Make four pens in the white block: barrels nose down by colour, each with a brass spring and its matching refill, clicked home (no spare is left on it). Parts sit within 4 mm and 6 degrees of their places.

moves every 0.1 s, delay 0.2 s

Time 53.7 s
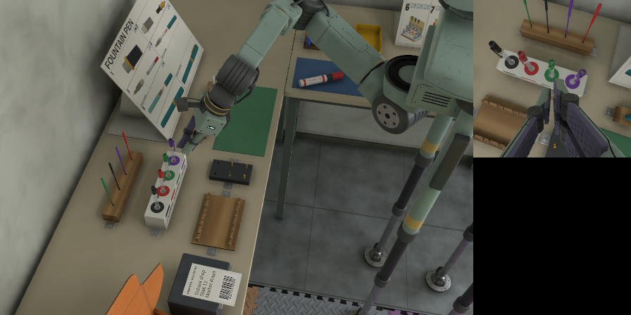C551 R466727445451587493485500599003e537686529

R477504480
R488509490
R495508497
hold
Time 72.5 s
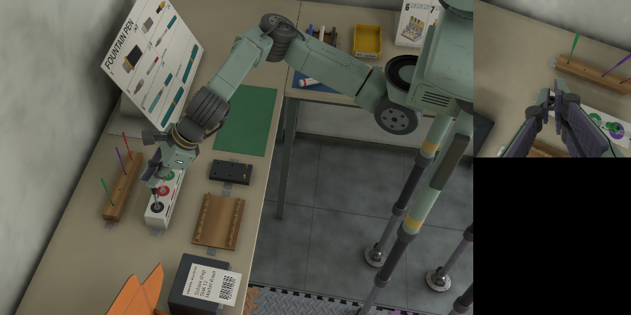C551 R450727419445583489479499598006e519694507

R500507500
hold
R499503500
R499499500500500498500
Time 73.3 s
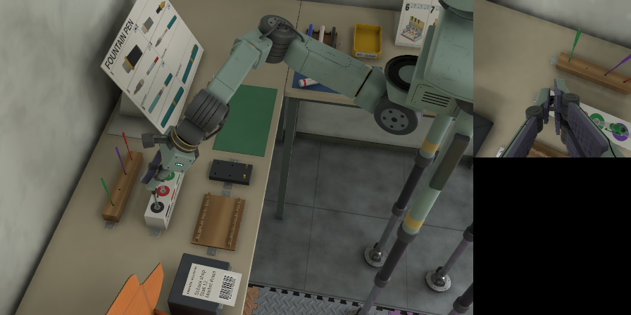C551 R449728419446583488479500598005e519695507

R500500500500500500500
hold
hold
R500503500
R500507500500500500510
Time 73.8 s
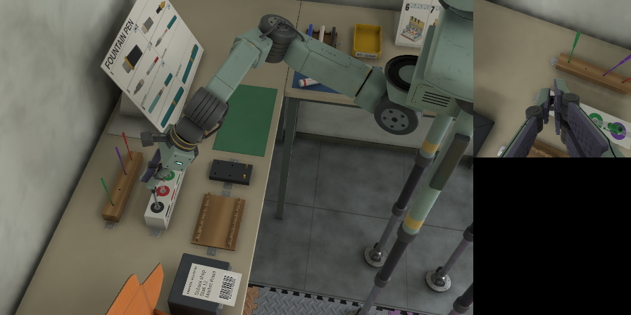C551 R449727419446584489479500598005e519695507

R500506500500500500508
hold
hold
R500499501
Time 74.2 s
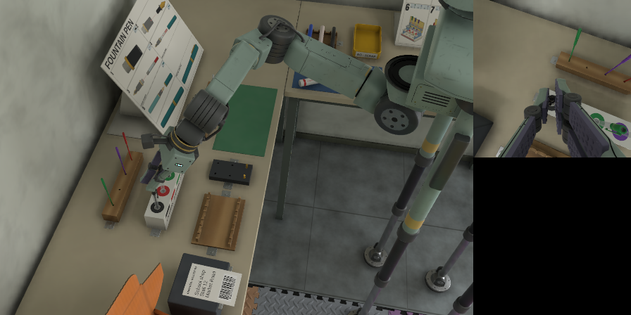C551 R449729419447584489479500598011e519695507

R499492501
R498485504
R492482515500501500500
R484482528500503499500e505497508
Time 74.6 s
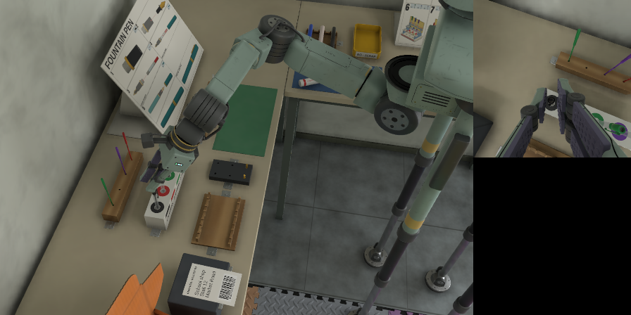C551 R449728420446584489479500598014e519695507

R479490537501504499500e505502511
R477499542501505499500
R476502544501505500500
R476502544501504500500
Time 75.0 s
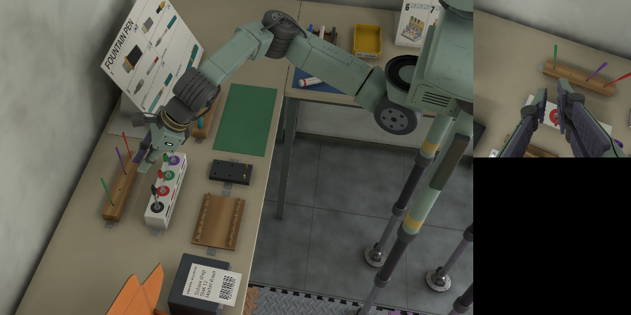C551 R443721430447584491482499598014e521694510

R476504543501504499500
R477507541501504499500
R480512536501504500500
R486517527
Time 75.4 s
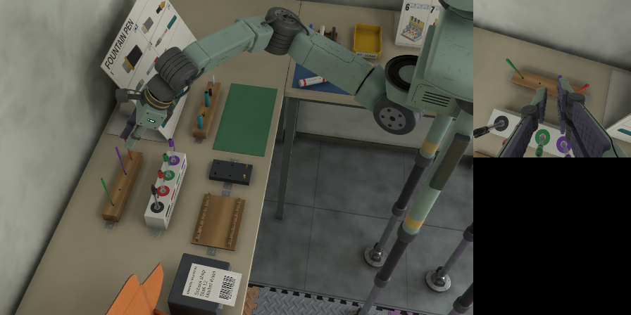C551 R432722449448585495489498599014e523695515

R491517516
R496512506
R499507501
R500502500
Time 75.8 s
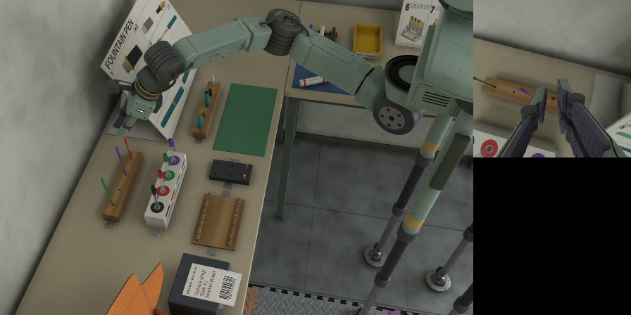C551 R426729461448585498492498600014e524699519

hold
hold
R501499500500501500500
R501499500499501500486
hold
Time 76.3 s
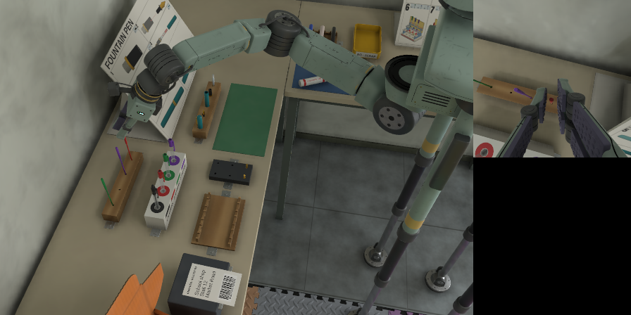C551 R425730461447585498492498600014e524700519

hold
hold
hold
hold
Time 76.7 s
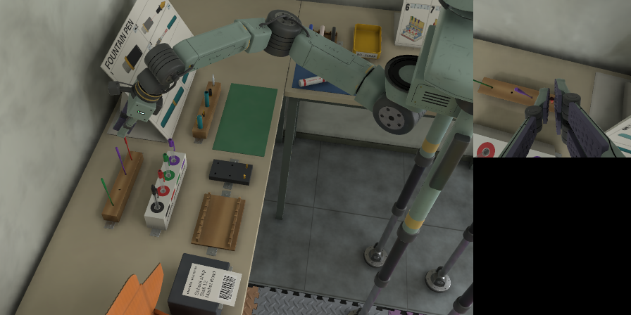C551 R426730461447585498493499600006e525700519

R500499500
R500490499
R500478499
R500463498
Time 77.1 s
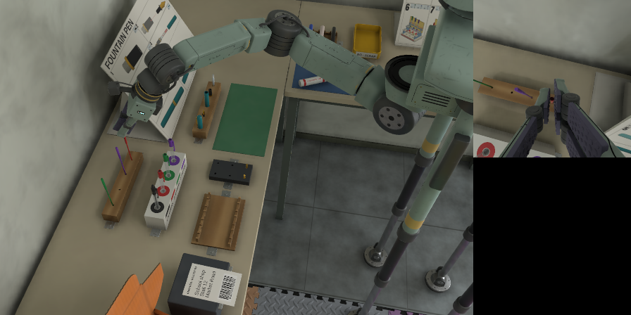C551 R426730461447585498493498600005e525700519

R501452496
R507446490501499500500
R513448484
R521454476500497501500
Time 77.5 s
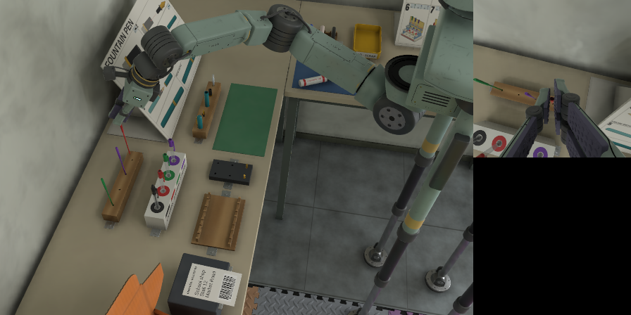C551 R426715460448585497493499600005e524692515

R527464470500496501500
R532474464500496501500e503488494
R536482459500496502500
R536494460500496501500
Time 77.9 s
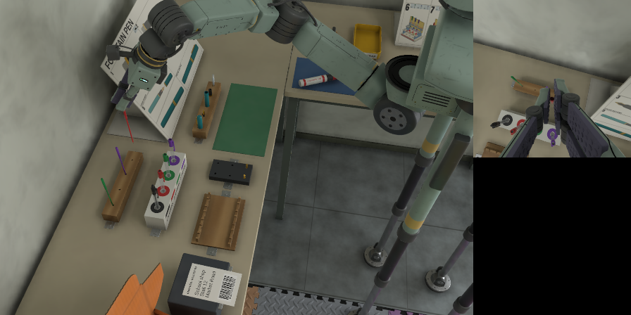C551 R434696451447585496489498599005e526681510

R532504464e497502495
R522511475499499500500e491513496
R510513487e492515499
R504508496
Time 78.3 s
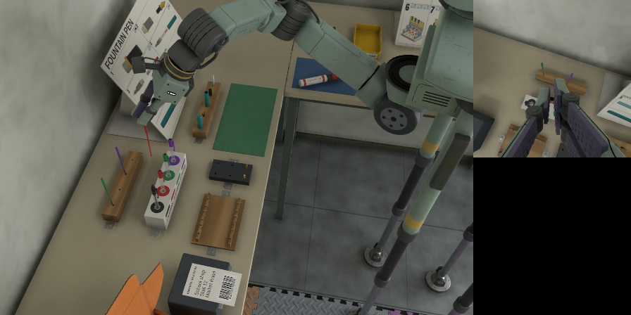C551 R450692434445583493484498599005e526679508

R501503499
hold
hold
hold
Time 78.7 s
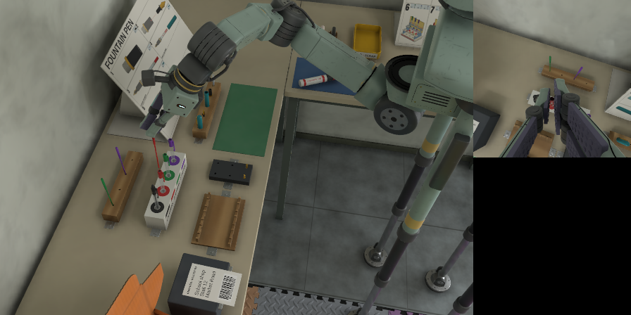C551 R453695431445583493484498599005e524683508

hold
R500505501
R499511501500499500509
R499518501
R499524500
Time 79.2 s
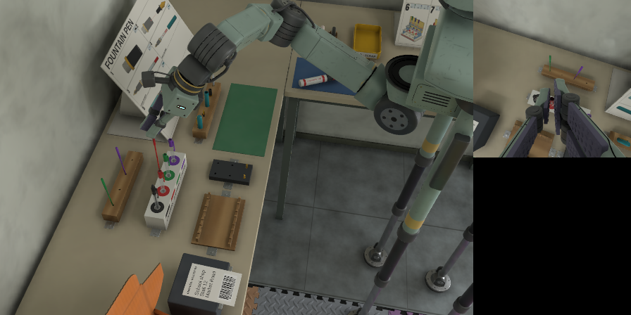C551 R453697431445583493484498599005e524683508

R500531500
R500537500
R499538501
R499535501
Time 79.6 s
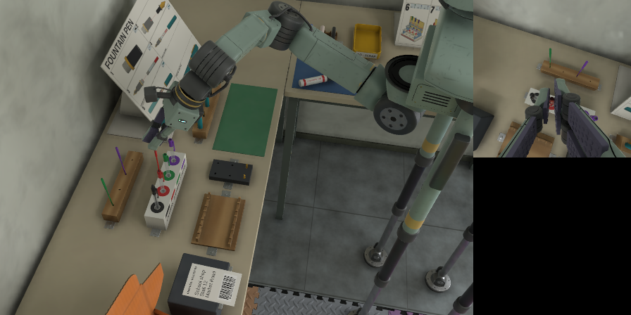C551 R452708431445583492483498599006e523688511

R500531500
R500527500
R500521501
R500518501500500500490
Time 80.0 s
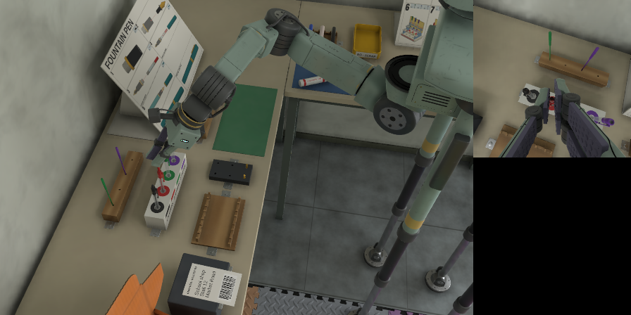C551 R452723431445583492483498599006e523695515

R500514500
R500511500
hold
hold
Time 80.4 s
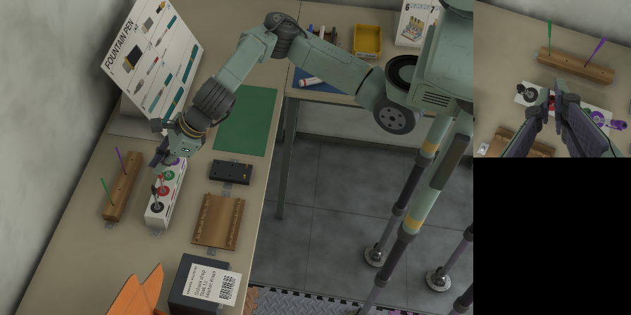C551 R452729431444583492483498599006e523699516

R499502501500500498500
R498499501499500497500
R498495501e499502499
R498493501
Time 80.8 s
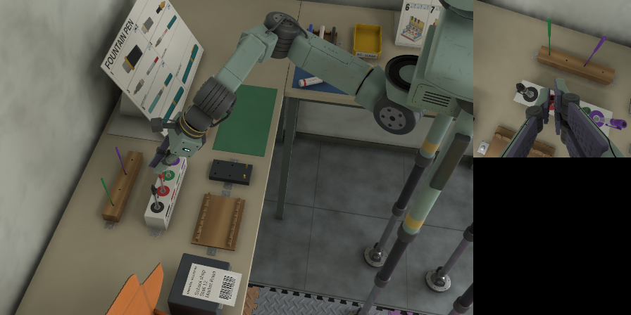C551 R452729432445583492483499599005e523699516

R499494500
hold
hold
hold
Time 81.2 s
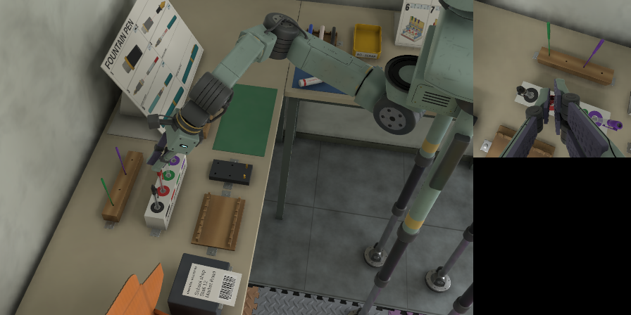C551 R451727432446584491483499599005e523699516

R500504500
R500508500500500500510
R500506500500500500508
hold
hold
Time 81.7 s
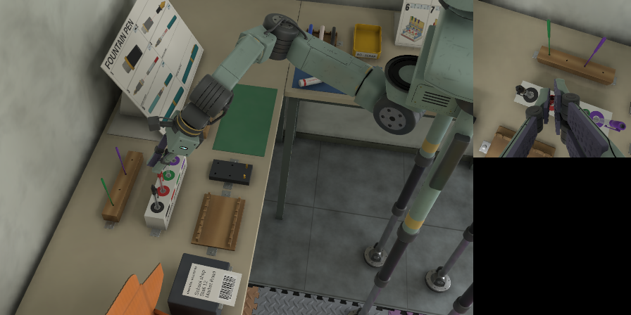C551 R451729432446584491483499599006e522700516

R500499500
R499491500
R494482499
R477481496500500499500
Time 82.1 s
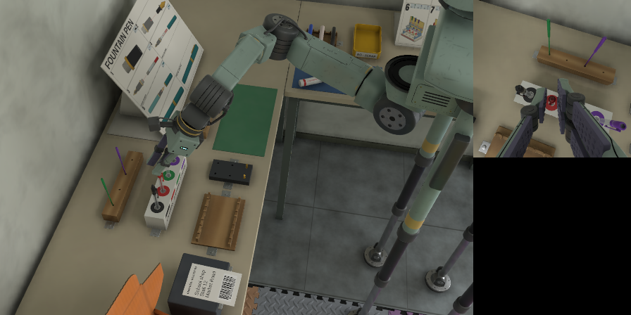C551 R451729432446584491483499599014e523700516

R459487492
R449495489500500499500
R446502489
R451511490500499500500
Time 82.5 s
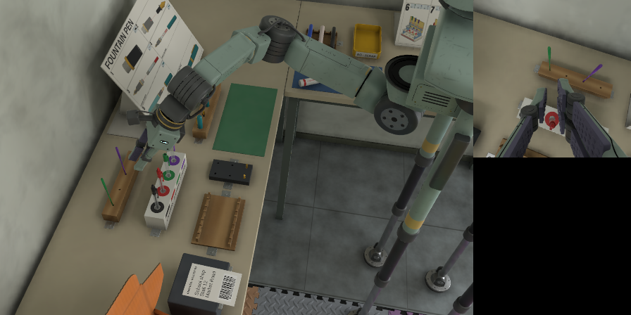C551 R439722429448585491483500599014e520697509

R459518492
R474519495
R489516498
R497509500
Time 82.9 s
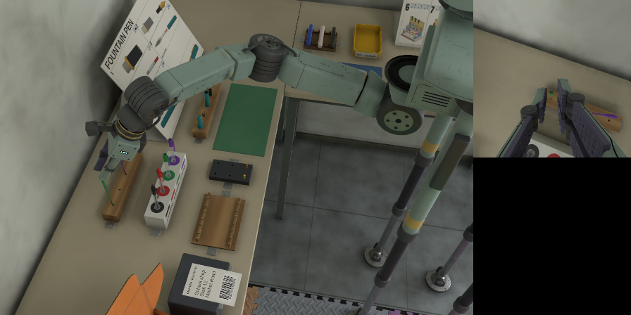C551 R420727425449586491482500598014e513698493

R499503500
hold
hold
R500500500500500500486
hold
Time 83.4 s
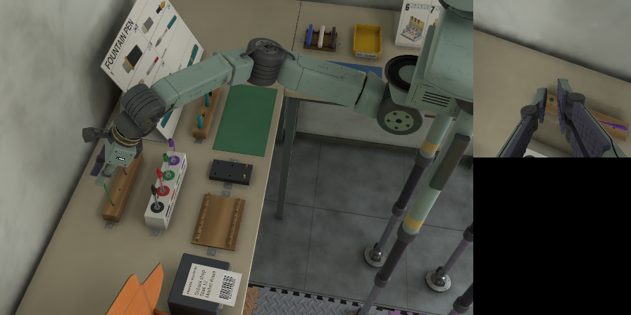C551 R418730425448585491482500598014e513701492

hold
hold
hold
hold
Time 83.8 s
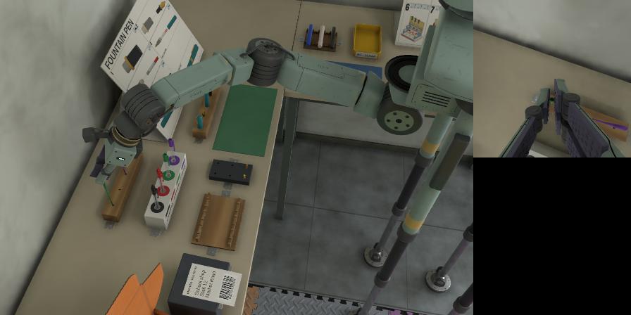C551 R418730425448585491482500598005e513701492

R500499500
R500492500
R499482500
R499468500
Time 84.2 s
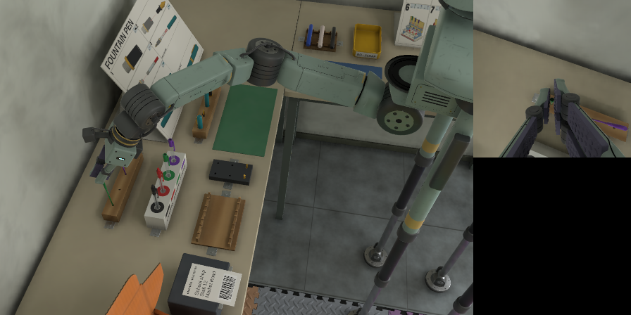C551 R418730425448585491482500598005e513701492

R501459500
R505453502
R510451506
R519454510500500501500
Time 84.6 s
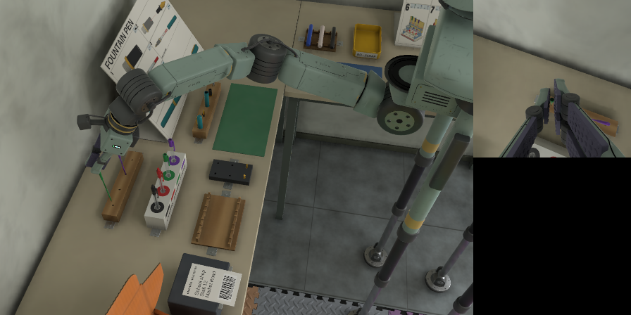C551 R418718425448585491482500598005e513694488

R527460514
R534469519500500501500e513489530
R538477521499500501500
R541485523
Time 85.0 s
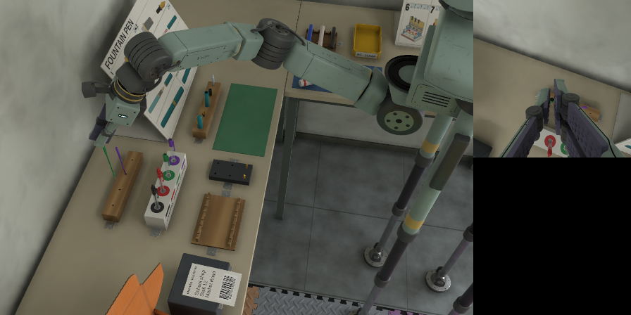C551 R426699429447584491482500598005e517685492

R543491523500500500500
R542500522
R536507519
R524512513500500499500
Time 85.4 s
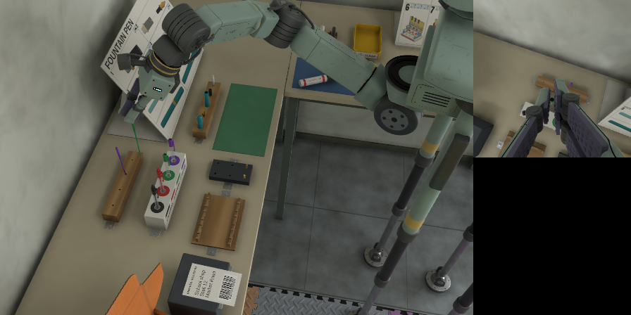C551 R443691438445583490482500598005e525682508

R511512506
R503509501
hold
R500501500
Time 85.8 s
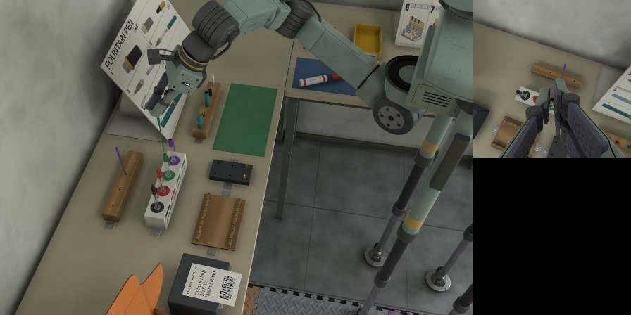C551 R454694444445583490482500598005e530685519

hold
hold
hold
R500505500
R499511500500500501509
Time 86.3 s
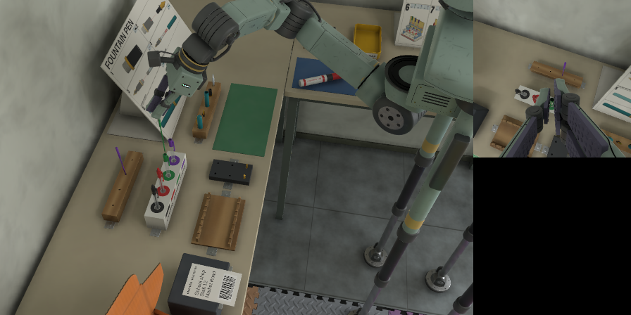C551 R454695444446583490482500598005e530685519

R499517500
R500523500e498515506
R500532500
R499538500
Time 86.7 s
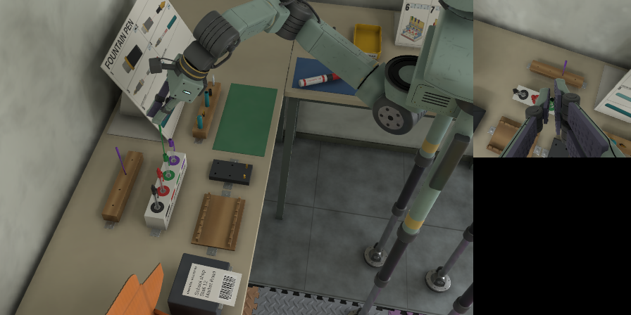C551 R454701444445583490482500598005e530687520

R500539500
R500535500
R500531500
R500527500
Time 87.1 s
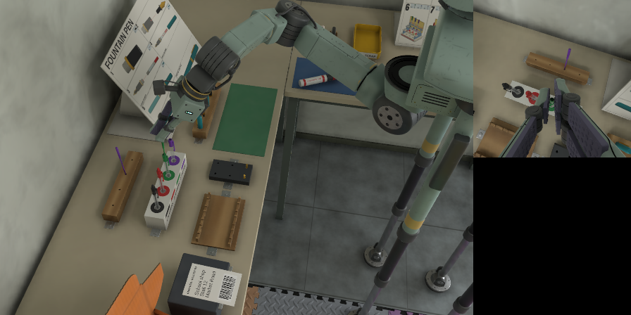C551 R454716444445583490482500598006e529695524

R500522500
R500518500500500499490
R500514500
R500510499
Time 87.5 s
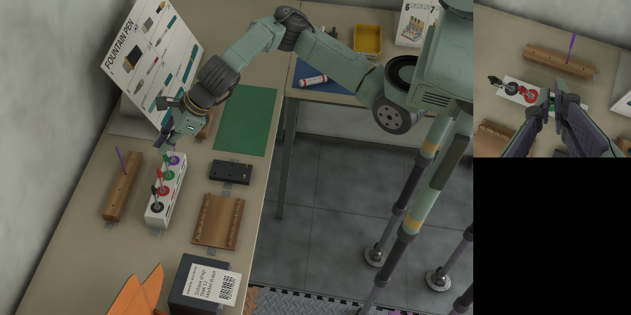C551 R454727444445583490482500598006e529701526

R501507500500500500500
R500506500
R499503501
R499499500
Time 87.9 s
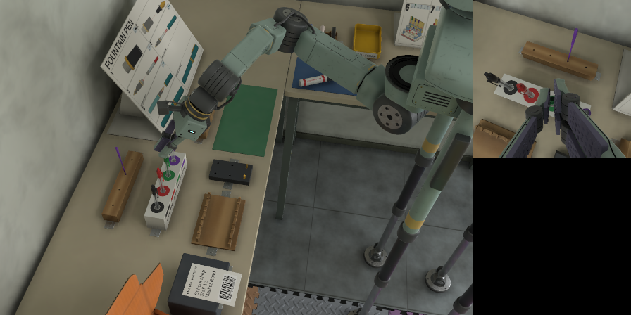C551 R454729444444582490482500598005e529703527

R499495500
R499493500500500499500
R500494500
hold
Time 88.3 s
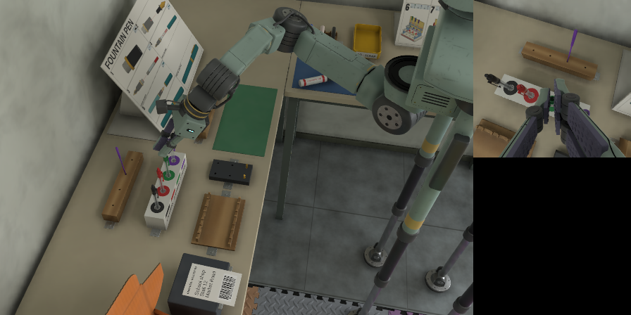C551 R453728444445583490482500598005e529702526

hold
hold
R500504500
R500508500500500500510
R500506500500500500508
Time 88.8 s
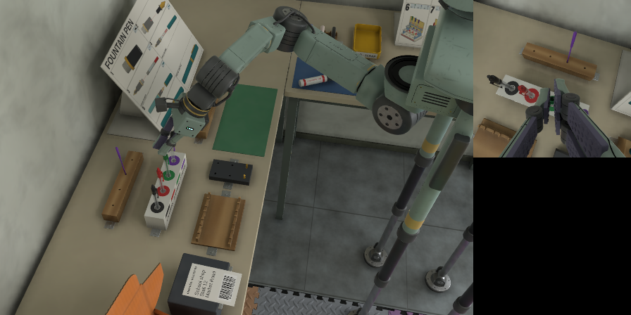C551 R453727444446583490482500598005e529702526

R500502500
hold
R500499500
R499491501
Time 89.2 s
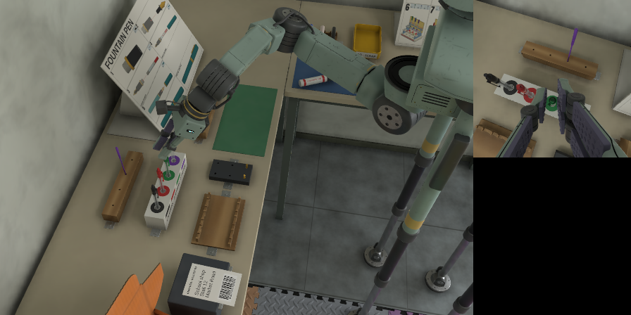C551 R453729444446583490482500598014e529703526

R495483501
R479482503501501499500
R462486506
R453495508501501498500e484499477
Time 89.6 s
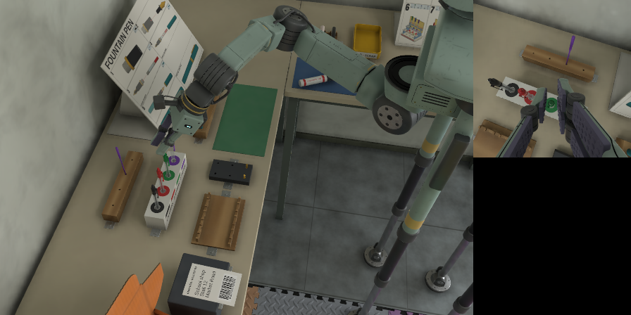C551 R452724444446583490482500598014e529701526

R450502509501501498500e483503475
R454512508501502499500e485508478
R462519507e488510483
R478519504
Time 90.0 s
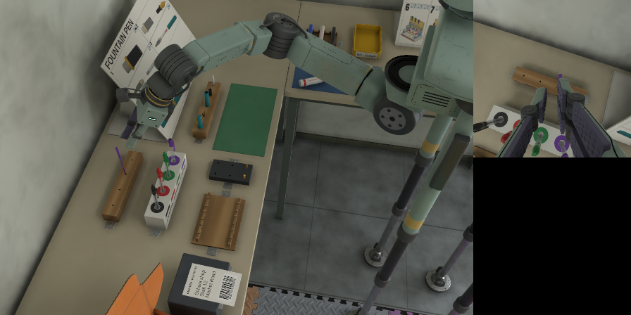C551 R431723447449586492484499599014e523699516

R491515502
R497508501
hold
hold
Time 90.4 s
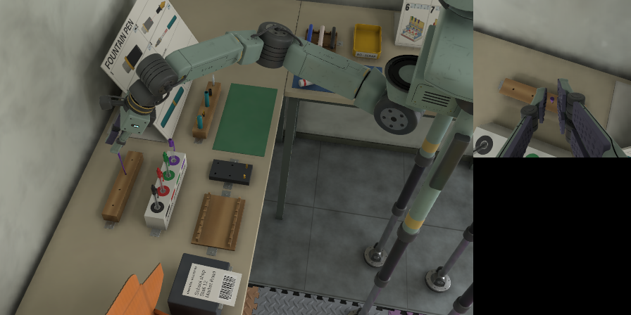C551 R423730449449586493485499599014e519703511

hold
R500500500500500500486
hold
hold
hold
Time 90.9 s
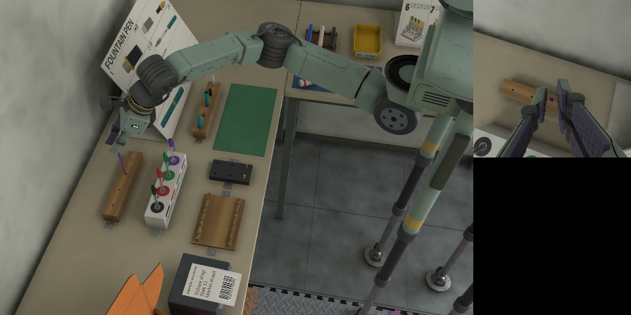C551 R423730449448585493485499599012e519703511

hold
hold
R500495500
R500486500
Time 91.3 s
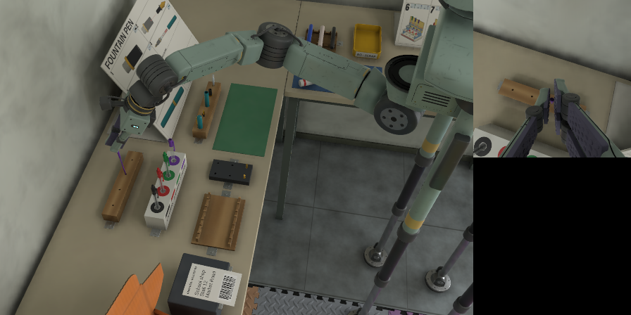C551 R423730449448585493485499599005e519703511

R500473499
R500459499
R504451501
R509447501500501500500
